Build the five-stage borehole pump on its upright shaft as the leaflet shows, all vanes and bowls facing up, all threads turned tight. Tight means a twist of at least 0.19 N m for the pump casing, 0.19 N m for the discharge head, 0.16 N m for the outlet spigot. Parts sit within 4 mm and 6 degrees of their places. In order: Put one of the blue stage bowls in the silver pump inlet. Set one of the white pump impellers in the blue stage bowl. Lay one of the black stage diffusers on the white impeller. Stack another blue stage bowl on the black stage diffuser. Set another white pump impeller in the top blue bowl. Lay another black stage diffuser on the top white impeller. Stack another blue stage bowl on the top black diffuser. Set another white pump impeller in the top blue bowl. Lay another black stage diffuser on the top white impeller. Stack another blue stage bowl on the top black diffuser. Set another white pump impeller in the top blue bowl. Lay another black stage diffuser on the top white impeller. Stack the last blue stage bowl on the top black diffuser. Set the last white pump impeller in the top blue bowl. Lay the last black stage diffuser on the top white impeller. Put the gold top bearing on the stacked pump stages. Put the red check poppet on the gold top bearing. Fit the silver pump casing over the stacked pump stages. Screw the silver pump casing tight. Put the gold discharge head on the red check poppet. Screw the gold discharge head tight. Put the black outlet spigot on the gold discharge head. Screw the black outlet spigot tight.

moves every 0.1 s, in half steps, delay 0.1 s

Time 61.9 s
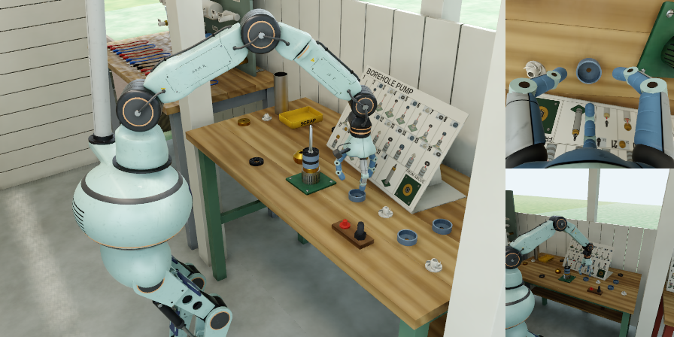C529 R567704592500600500492500600077t500454647i540523647m460523647e499587592

hold
hold
R501522498t500505500i496498500m504497500
R501544496
R501550496t500505500i496497500m504497500
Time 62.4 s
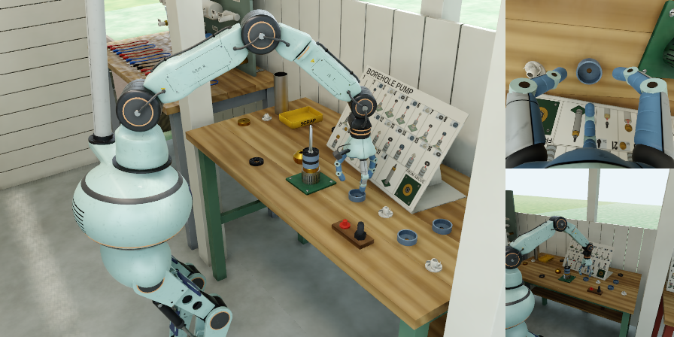C529 R567707592500600500492500600073t500456647i539522647m461522647e501590592

R501544498t500505500i496497500m505497500
R500532500t500505500i496497500m505497500
R499520502t500505500i495498500m505497500
Rt500505500i495498500m505497500
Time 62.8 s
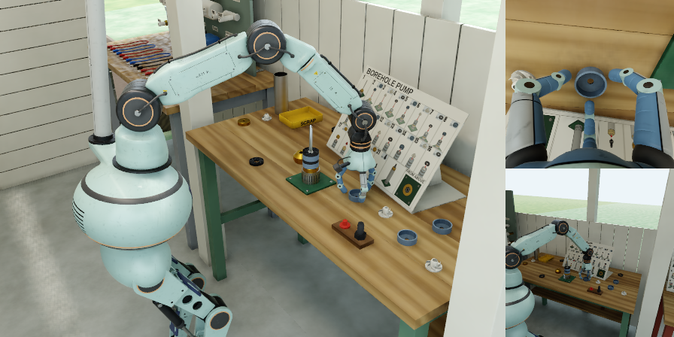C529 R568715591500600500492500600063t500461647i535520647m466519647e502595592

Rt500505500i495498500m505497500
Rt500505500i495497500m505497500
Rt500505500i496497500m505497500
Rt500505500i495497500m505497500
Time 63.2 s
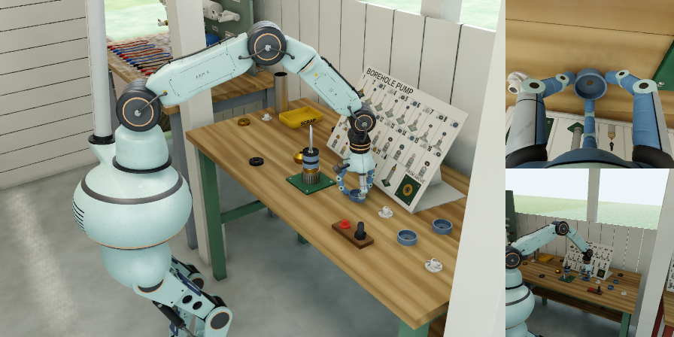C529 R567716592500600500492500600050t500467647i529517647m472516647e503595592

Rt500503499i496498499m504498499
R500502500500502500500t500506498i491495497m509495497
Rt500510496i487492495m513493494
R500500500500500500500i487492495m513493494
R500494500
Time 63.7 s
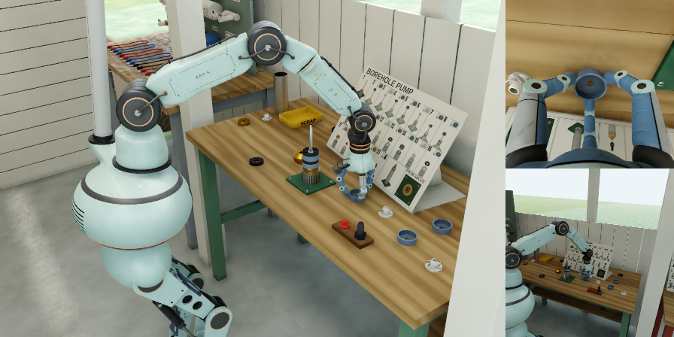C529 R568716592500600500493500600047t500469647i528516647m473515647e503595592

R500486500i487493495
R497472500m512493496
R495456503
R486438512
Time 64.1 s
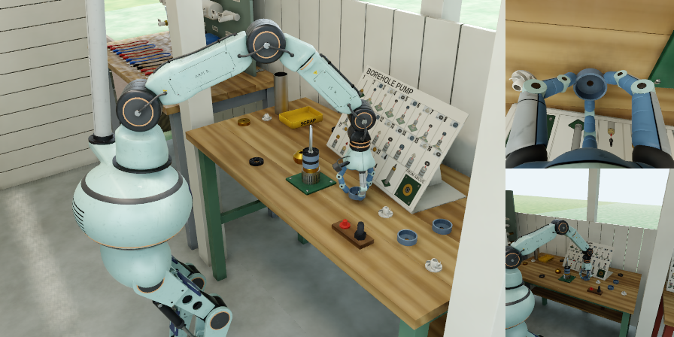C529 R567713592500600500492500600046t500469646i528516647m474515646e502593592

R475424521
R466414529
R460406535
R457404535
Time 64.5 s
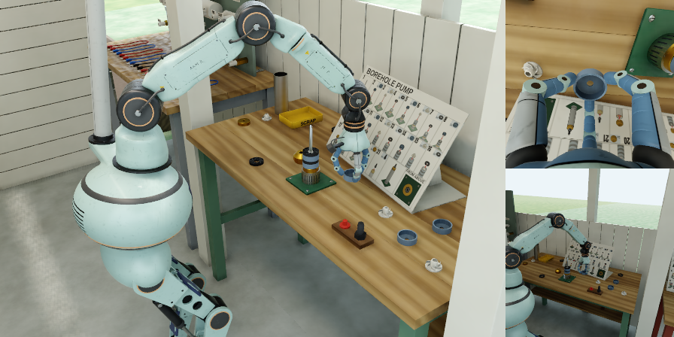C529 R563698596501600500492500600046t500469646i528516646m473515646e495580594

R456404536
R455408538
R451412543
R443422549
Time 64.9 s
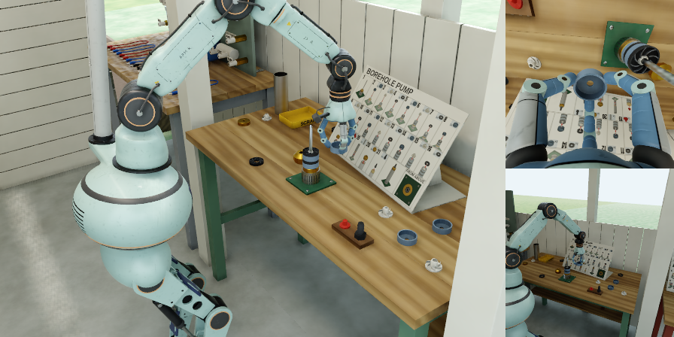C529 R553677604501600500492500600046t500469646i528516646m473515646e481564597

R437436554
R439456551
R450476544
R466490529
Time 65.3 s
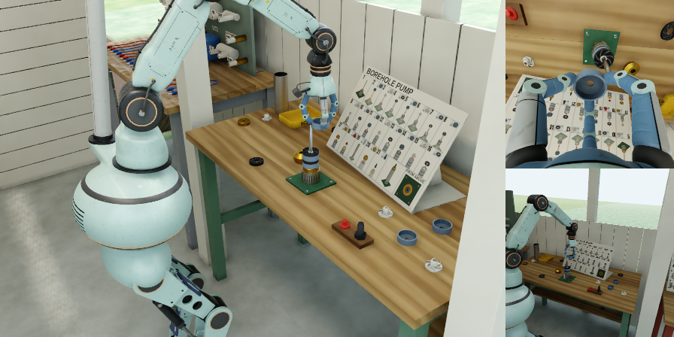C529 R540663615501600500492500600046t500469646i528516646m473515646e468554600

R478498518
R491500508
R498500503
hold
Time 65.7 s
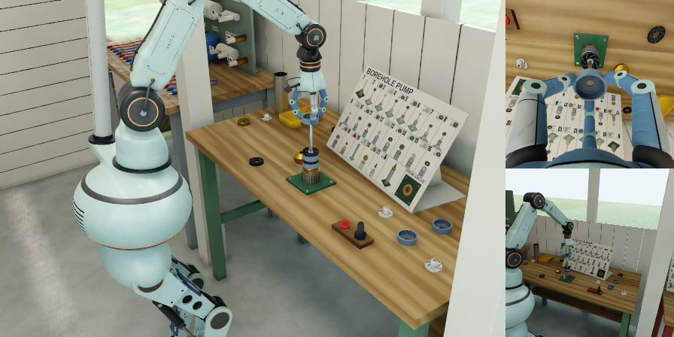C529 R535662619500600500492500600046t500469646i528516646m473515646e464552601

hold
R500506500
R500512500
R502514501
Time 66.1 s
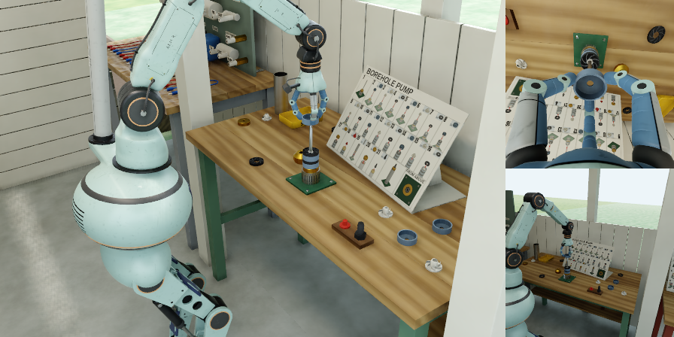C529 R535663619500600500492500600046t500469646i528516646m473515646e464552601

R502514501
R500516500
R500520500
R500532500
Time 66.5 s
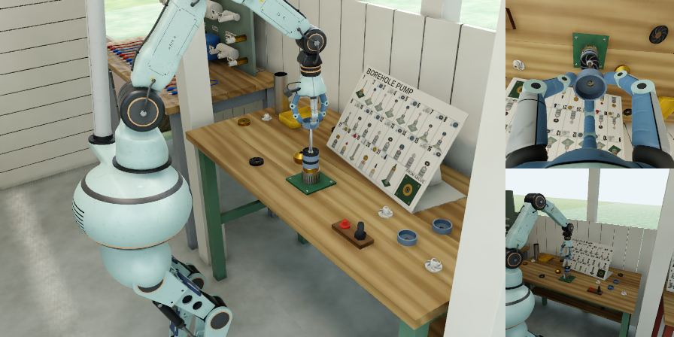C529 R535666619500600500492500600046t500469646i528516646m473515646e466553602

R500548500
R500570500
R500582500
R501568498
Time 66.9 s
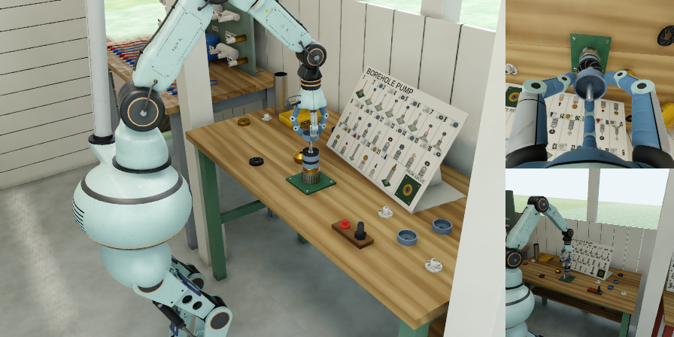C529 R535678619500600500492500600046t500469646i528516646m473515646e471557603

R500544500
R500522500
R500510500
R500504500
